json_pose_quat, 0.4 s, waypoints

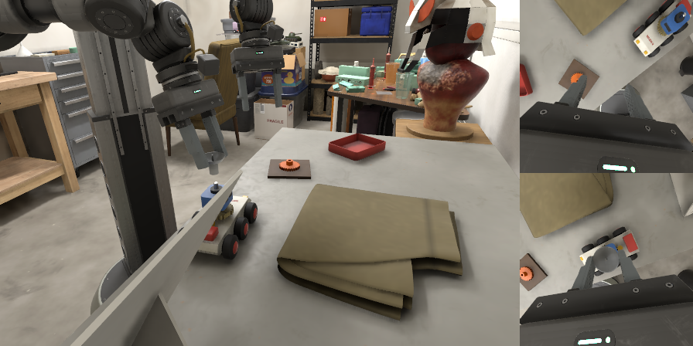R 596 -3 162, 32 16 -93, 44 -90 0, 42. L 454 197 195, 29 -8 -95, -27 -96 0, 68. Base. Camera 1083 -216 373, -76 49 -42, 55 84 -3
{"right": {"position": [0.596, -0.003, 0.162], "rotation": [0.042, -0.958, -0.220, -0.178], "gripper": 0.042}, "left": {"position": [0.454, 0.197, 0.195], "rotation": [0.022, 0.980, -0.132, 0.149], "gripper": 0.068}, "base": [0.000, 0.000, 0.000]}

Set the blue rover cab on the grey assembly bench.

{"right": {"position": [0.639, -0.143, 0.164], "rotation": [0.033, -0.968, -0.176, -0.177], "gripper": 0.032}, "left": {"position": [0.545, 0.069, 0.161], "rotation": [0.060, 0.926, -0.336, 0.160]}}
